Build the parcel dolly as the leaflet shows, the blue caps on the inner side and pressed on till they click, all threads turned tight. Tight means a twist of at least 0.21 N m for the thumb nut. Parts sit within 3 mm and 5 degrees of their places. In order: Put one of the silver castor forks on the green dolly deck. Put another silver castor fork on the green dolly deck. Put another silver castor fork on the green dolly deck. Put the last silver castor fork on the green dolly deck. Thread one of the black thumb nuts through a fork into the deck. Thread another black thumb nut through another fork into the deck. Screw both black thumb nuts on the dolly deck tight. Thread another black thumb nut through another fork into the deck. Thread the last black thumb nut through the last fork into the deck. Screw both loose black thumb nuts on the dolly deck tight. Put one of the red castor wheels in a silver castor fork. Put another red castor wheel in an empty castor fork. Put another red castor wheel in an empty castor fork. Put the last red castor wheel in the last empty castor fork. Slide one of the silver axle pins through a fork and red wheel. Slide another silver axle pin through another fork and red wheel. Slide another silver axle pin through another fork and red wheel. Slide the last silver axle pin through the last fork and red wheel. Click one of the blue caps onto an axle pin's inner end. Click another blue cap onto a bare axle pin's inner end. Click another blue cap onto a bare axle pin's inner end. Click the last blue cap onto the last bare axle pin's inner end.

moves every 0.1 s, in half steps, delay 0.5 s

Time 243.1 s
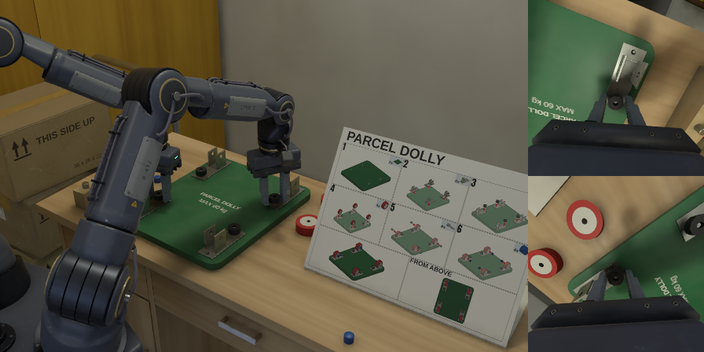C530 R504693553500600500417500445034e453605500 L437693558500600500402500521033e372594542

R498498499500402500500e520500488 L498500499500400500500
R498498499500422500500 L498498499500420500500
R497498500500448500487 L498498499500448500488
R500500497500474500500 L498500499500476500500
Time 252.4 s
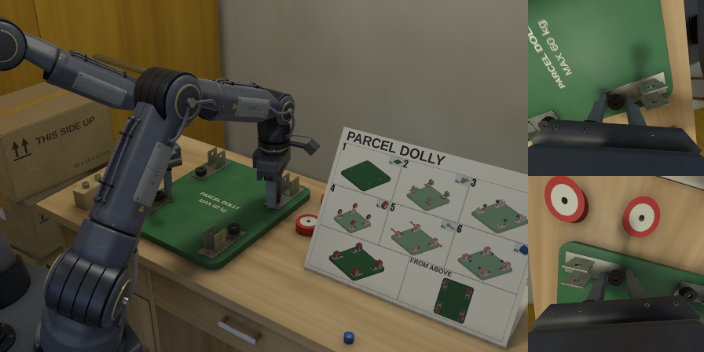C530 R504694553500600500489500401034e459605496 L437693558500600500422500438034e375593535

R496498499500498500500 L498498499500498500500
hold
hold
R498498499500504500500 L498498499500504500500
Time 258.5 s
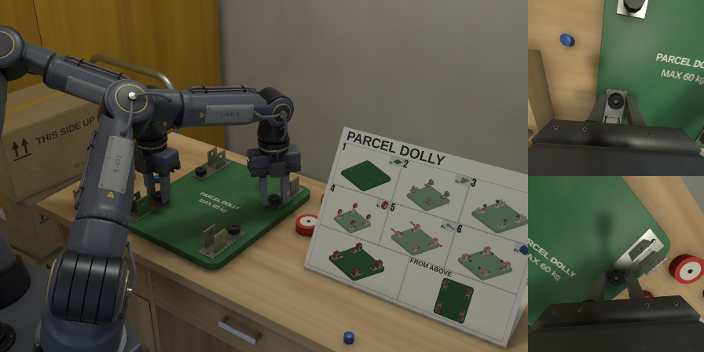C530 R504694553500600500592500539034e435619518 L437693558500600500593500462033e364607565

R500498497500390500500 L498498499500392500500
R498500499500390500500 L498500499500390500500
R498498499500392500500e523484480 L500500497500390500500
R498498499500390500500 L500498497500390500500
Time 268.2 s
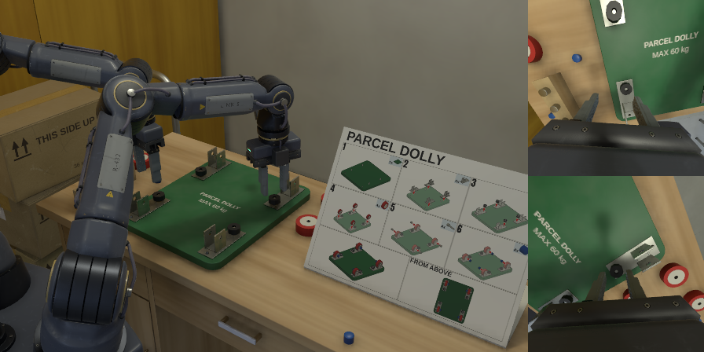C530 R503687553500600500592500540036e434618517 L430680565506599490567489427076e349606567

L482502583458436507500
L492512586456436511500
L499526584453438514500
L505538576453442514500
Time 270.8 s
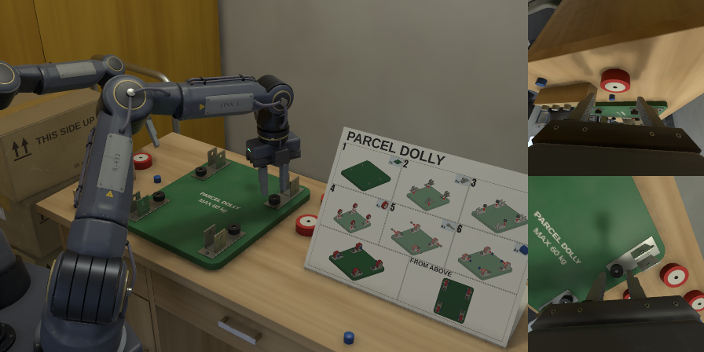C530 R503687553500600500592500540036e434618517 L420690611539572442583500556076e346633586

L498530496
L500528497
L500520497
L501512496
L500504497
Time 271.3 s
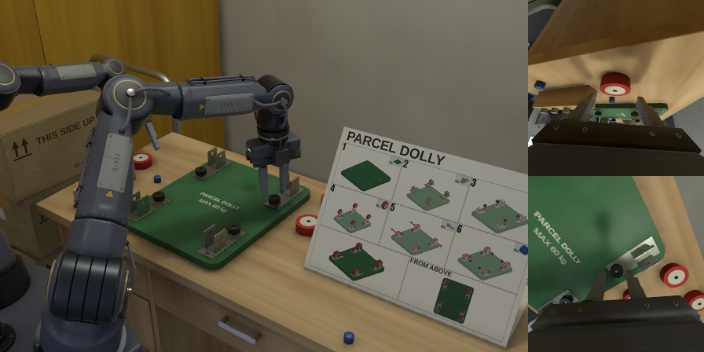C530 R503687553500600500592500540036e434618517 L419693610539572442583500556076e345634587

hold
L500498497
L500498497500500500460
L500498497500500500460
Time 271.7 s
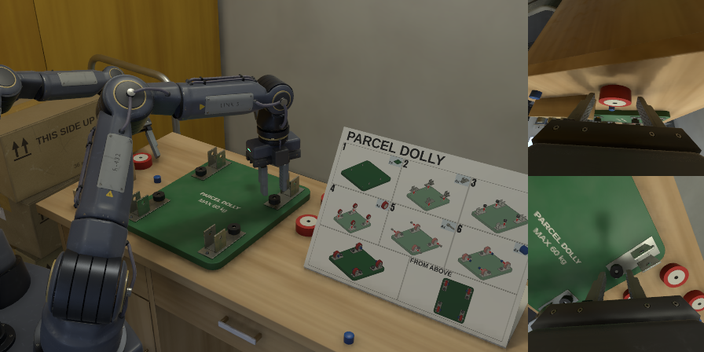C530 R503687553500600500592500540036e434618517 L419698610539572442583500556076e345636588

L501498498500500500460
hold
L500498497500500500460
L500498497500500500490
L500498497500500500490
L500498497502500501490
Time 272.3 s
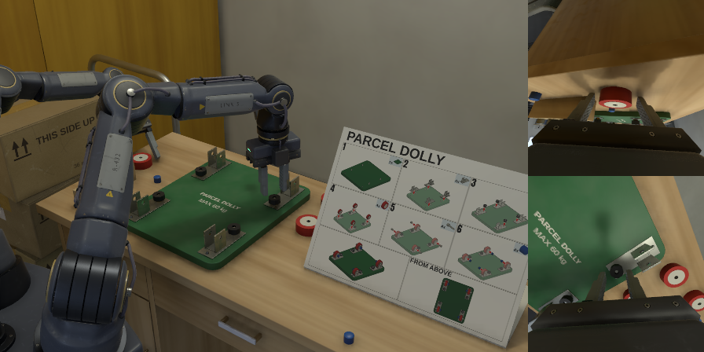C530 R503687553500600500592500540036e434618517 L419698610539572442583500556070e345636588

hold
hold
hold
hold
hold
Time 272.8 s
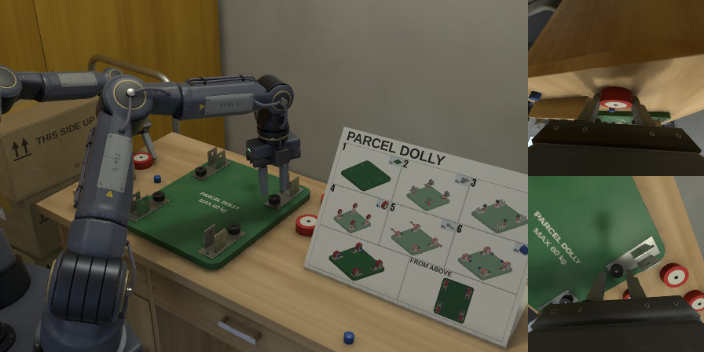C530 R503687553500600500592500540036e434618517 L419698610539572442583500556055e345636588

R502492491500494500500 L501490498
R503486484500488500500 L503480497
R503476471500472500500 L510464490
R503470458500456500500 L521454481505498504500
R503470446500438500500 L540454466513496513500
R505474440500428500500e501458460 L556464453524494524500
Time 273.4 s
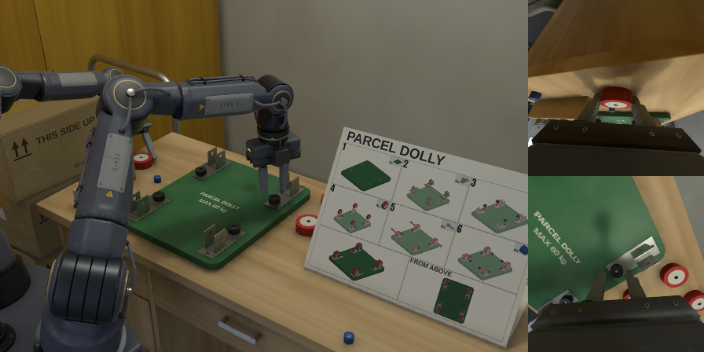C530 R503686553500600500591500542036e434617517 L419698610539572442583500556055e345636588

R505476437500422500500e504458457 L565480435536492539500
R506478435500420500500e506458454 L563490425546488548500e573424441
R505478437500420500500 L551490418555486552500e579424427
R503478438500420500500 L536486414560484553500
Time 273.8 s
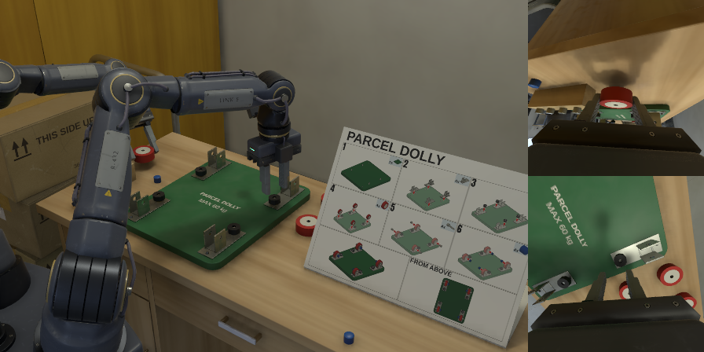C530 R504681545500600500575500566036e434610511 L424690607537576446582501557055e347630585

R503478438500420500500 L520480408561484552500
R505478437498420499500 L506474403562484550500
R505478437498422499500 L491468403565484547500
R503480438500422500500 L478464403567484544500
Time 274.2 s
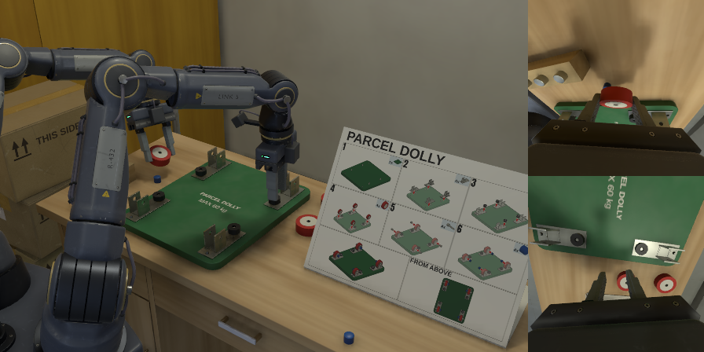C530 R505677532500600501528500596036e435601501 L436687592512596474576508565055e361614573

R505480437500420500500e517472431 L469462401563486540500
R503484438498422499500 L466464406555488534500
R502492443498434499500 L464474417541492525500
R502500450499448502500 L467486432527494517500
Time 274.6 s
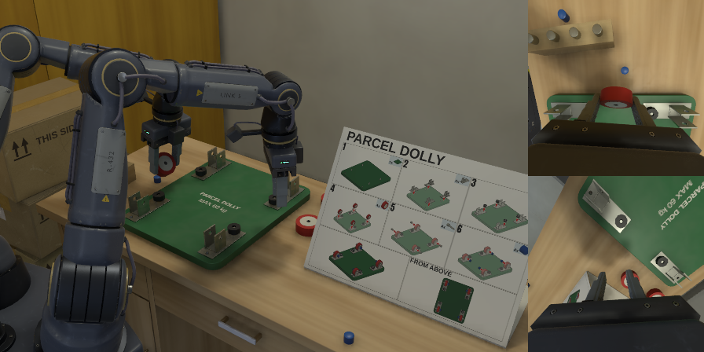C530 R506672520500600500472500596036e438592486 L438683573478596518566501575055e377603553

R499504463499464502500 L476498453515496510500
R498504478498480499500 L485506470
R498502490 L491510485
R498500496500498500500 L495506493
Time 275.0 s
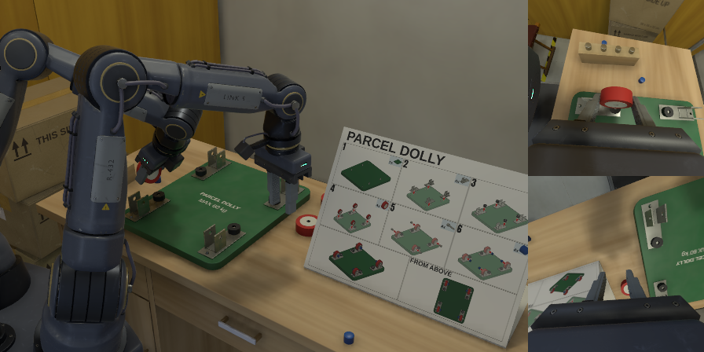C530 R507670507500600501426500568036e441587471 L432676554455574550561485578055e388599534

hold
hold
hold
hold
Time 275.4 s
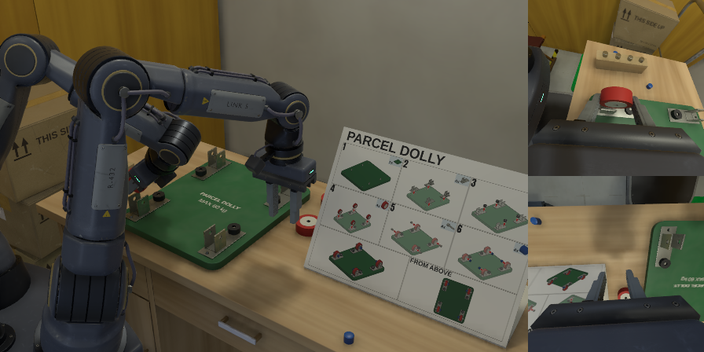C530 R507671502500600500416500554036e442586466 L429676547451568554560482578055e390599530

hold
R497498500 L496500502
hold
hold
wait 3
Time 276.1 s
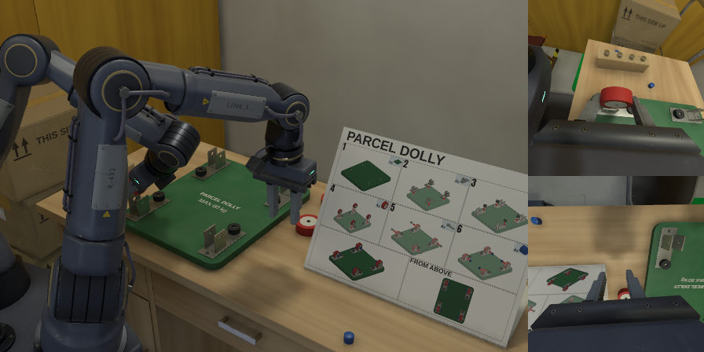C530 R507671502500600500415500553036e443586466 L428677547451568554560483578055e390599530

hold
L496498499
L496500499
L496504499
L496506499498498499500
L496510499
L497512500
L497512500
L497508500
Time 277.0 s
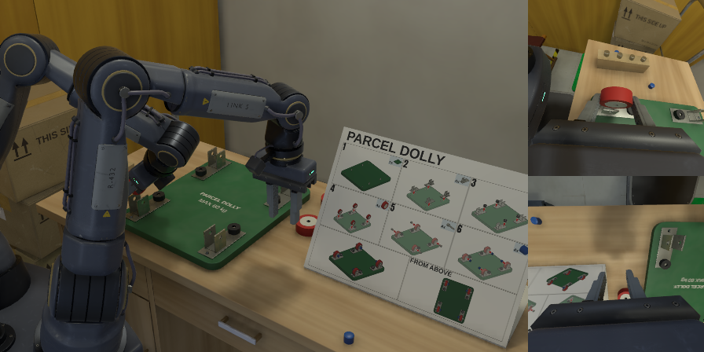C530 R507671502500600500415500553036e443586466 L428677547451568554560482578055e390599530

hold
hold
hold
L498502499
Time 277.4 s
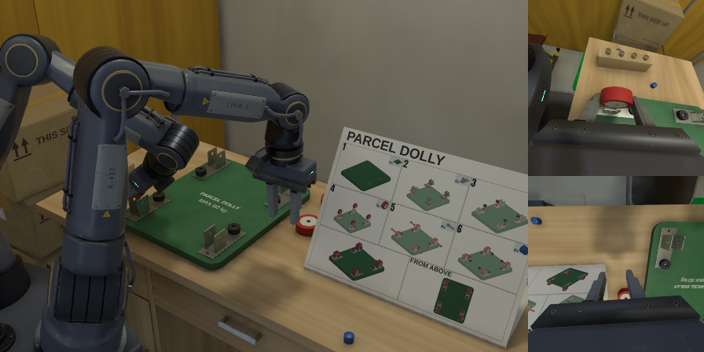C530 R507671502500600500415500553036e443586466 L428680547450569553560483578055e391600531

L498506499
L498512499
L497518500
L497524500
L497526500
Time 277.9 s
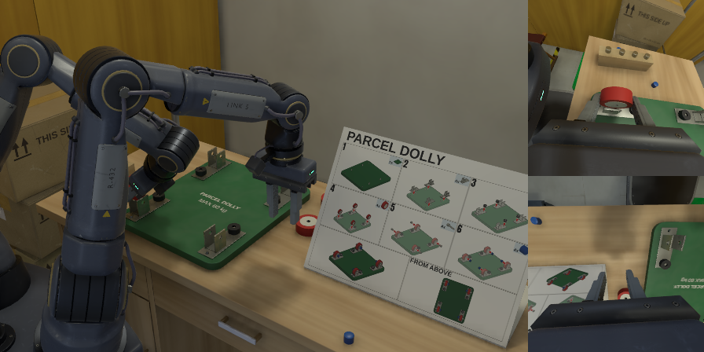C530 R507671502500600500415500553036e443586466 L428681547450569553560483578055e391600531

L498526499
L498522499
L498516499
L497508500
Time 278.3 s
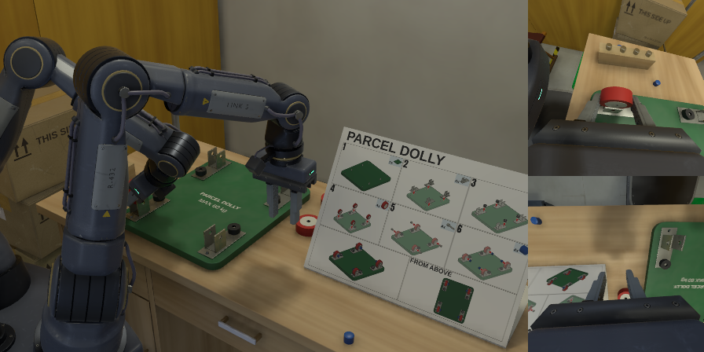C530 R507671502500600500415500553036e443586466 L428684547450569553560483578055e393601531

hold
hold
hold
L498498499500500500511
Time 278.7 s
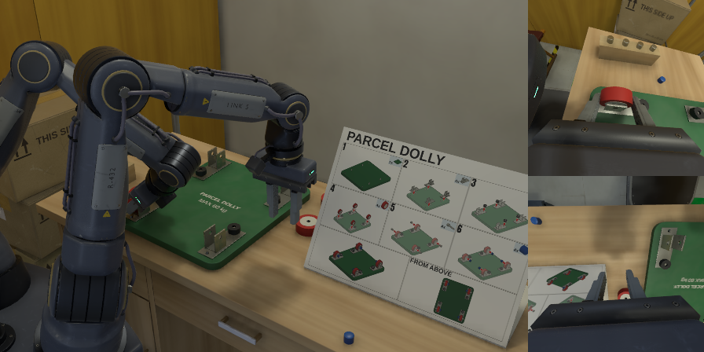C530 R507671502500600500415500553036e443586466 L428689547450569553560483578055e395603531

hold
hold
hold
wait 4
L497498500
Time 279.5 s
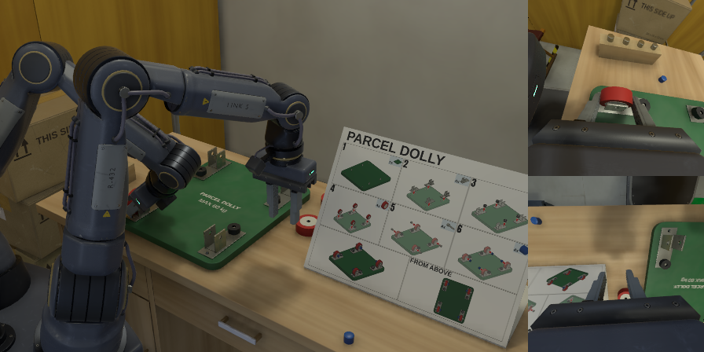C530 R507671502500600500415500553036e443586466 L428690547450569553560483578060e395603531

L497494500
L498486499
L498480499
L498476499
L497472500
L497470500
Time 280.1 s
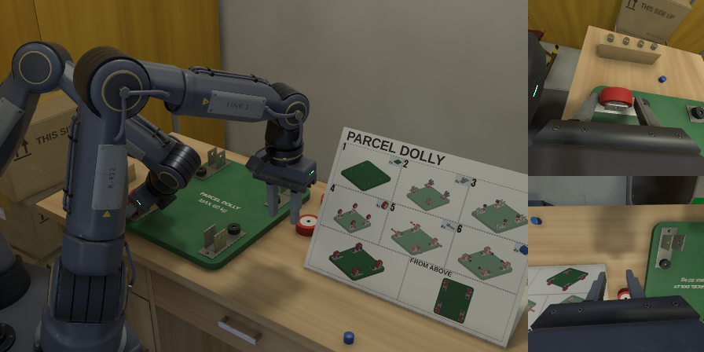C530 R507671502500600500415500553036e443586466 L428689547450569553560483578066e395603531

L497472500
L498472499
L498472499
L500472500
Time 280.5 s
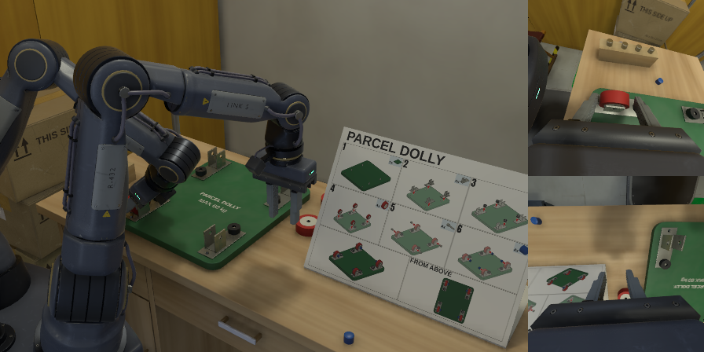C530 R507671502500600500415500553036e443586466 L428685547450569553560483578066e393601531

L506474499501500498510
L516478500499500494500
L524482499499500492500
L534490499496500486500
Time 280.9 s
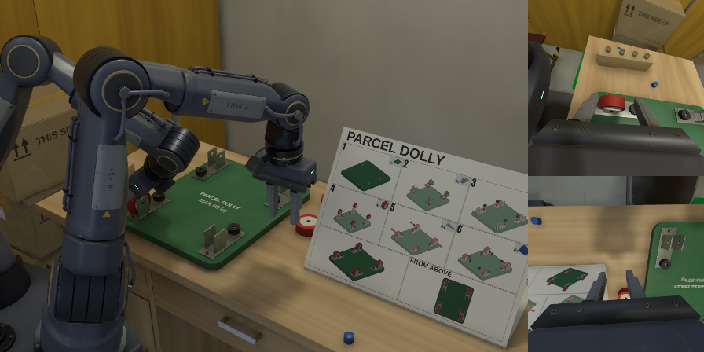C530 R507671502500600500415500553036e443586466 L428679547450569553560483578066e390600530

L541498497495500481500
L548506498493500477500
L555510495493500474500
L572514494489498466500
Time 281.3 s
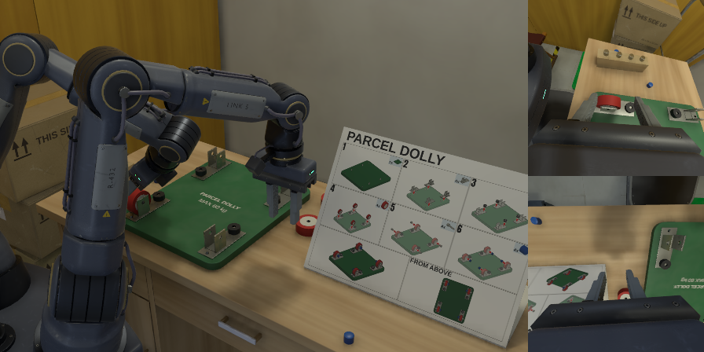C530 R507671502500600500415500553036e443586466 L431675547453571552559481579076e390599530

L587518490485496455500
L607522488480496445500
L624524487475496439500e508518532
L635524485470494435500
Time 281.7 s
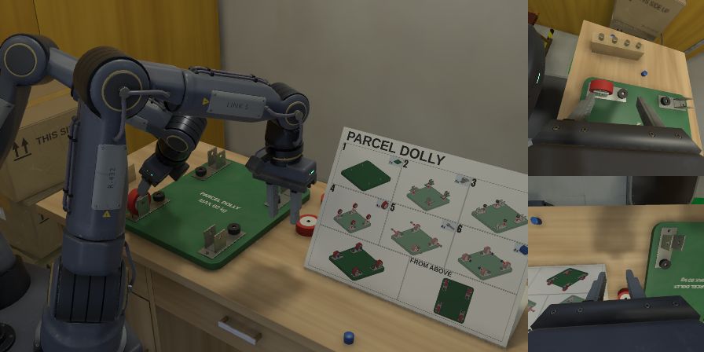C530 R507671502500600500415500553036e443586466 L441675547464579549556476580076e391600531

L642524483466492434500
L640520479463492437500
L642518476459494436500
L640514476458494438500
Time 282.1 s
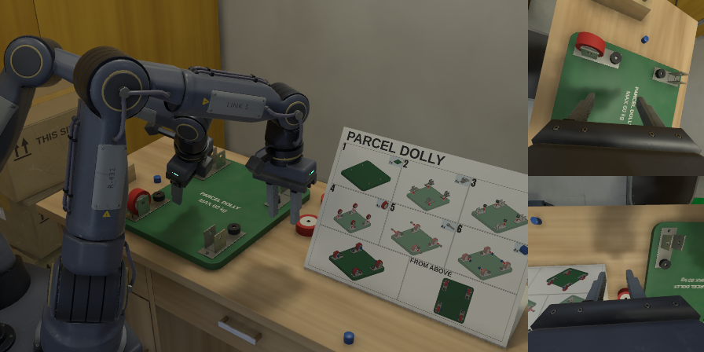C530 R507671502500600500415500553036e443586466 L463680544494593537543469585076e392602534

L635512475457496442500
L624514477460496450500
L600514481467498461500
L569514484479498472500
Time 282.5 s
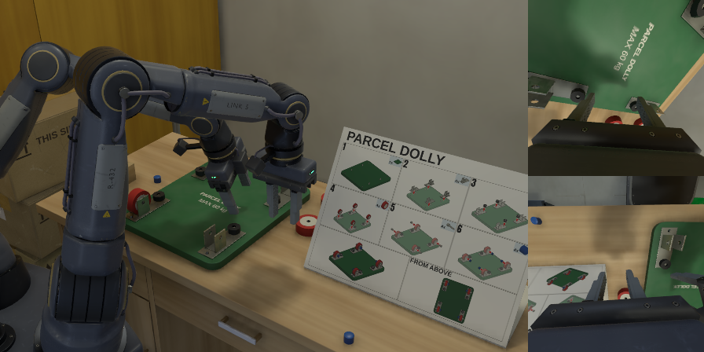C530 R507671502500600500415500553036e443586465 L492685540534593513526477594076e397609541

L537510492488500486500
L515504494
hold
hold
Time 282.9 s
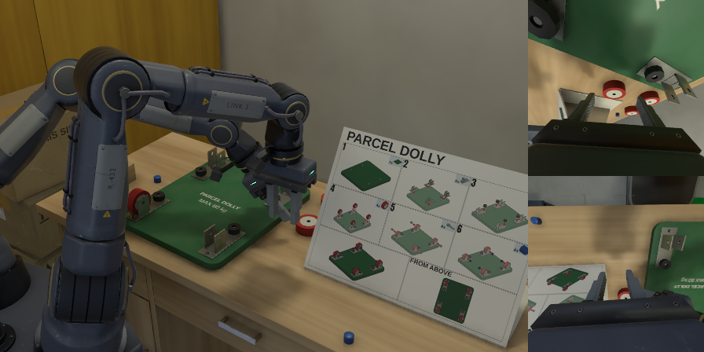C530 R507671502500600500415500553036e443586465 L518688536563577491518496598076e405623548

hold
L497500500
hold
hold
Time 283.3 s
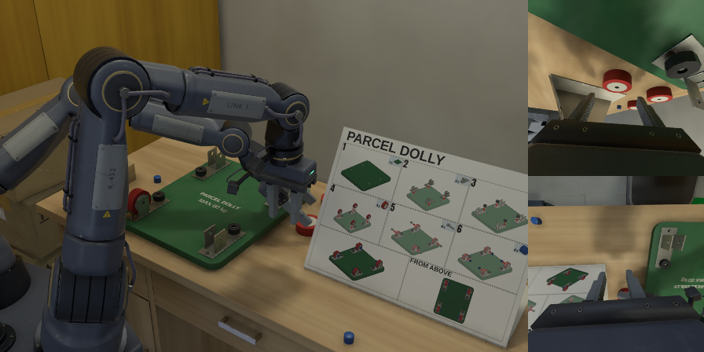C530 R507671502500600500415500553036e443586465 L523689535568572487518500598076e407628549

hold
L498502499
L498506499
L498516499
L497526500
L499532502
L500530500
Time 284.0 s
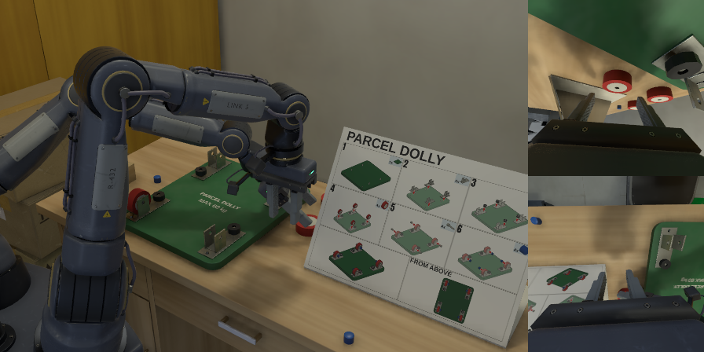C530 R507671502500600500415500553036e443586465 L523690535568572487518500598076e408628549

L498520499
L498512499
L497504500
hold
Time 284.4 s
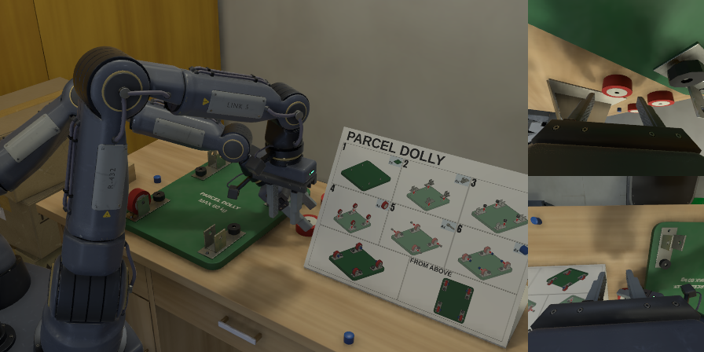C530 R507671502500600500415500553036e443586465 L523694535568572488518500598076e409630550

hold
L497496500501500498460
L498498499500500500460
L498498499500500500460
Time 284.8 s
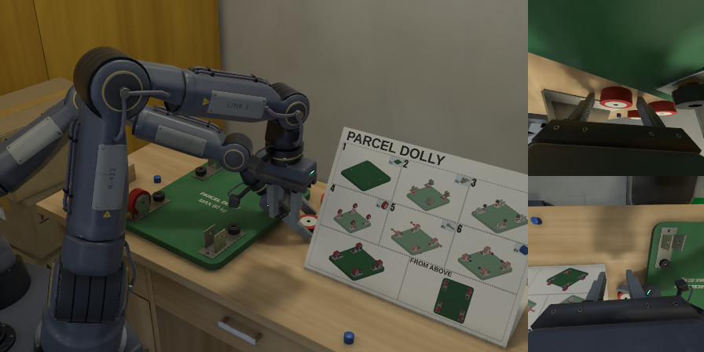C530 R507671502500600500415500553036e443586465 L524698535568572487518500598076e409631550

hold
L497496500500500500460
L497498500500500500460
L497498500498500499490
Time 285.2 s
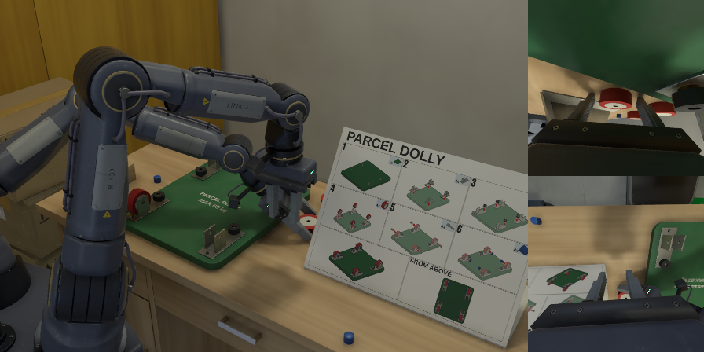C530 R507671502500600500415500553036e443586465 L523698535568572488518500598076e409631550

L497498500501500498490
L498498499501500498490
L498498499500500500500
hold
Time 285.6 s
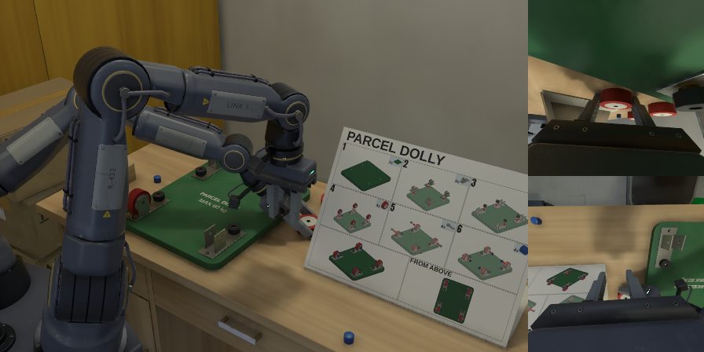C530 R507671502500600500415500553036e443586465 L523698535568572488518500598054e409631550

hold
hold
L497490500
L497478500
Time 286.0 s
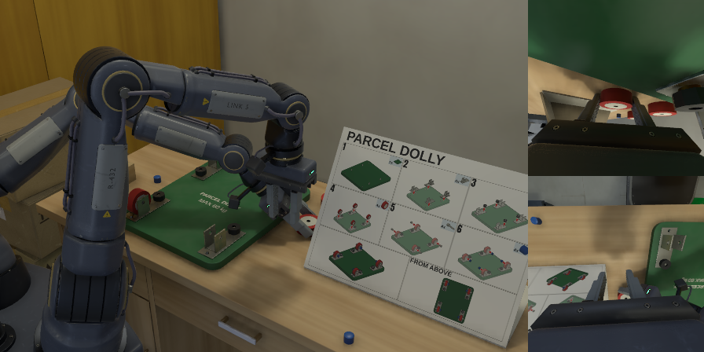C530 R507671502500600500415500553036e443586465 L523699535568572488518500598054e409631550

L492460504496496499500
L484448510489490501500
L472442526479480504500
L460446537467472506500
L447456550454460509500
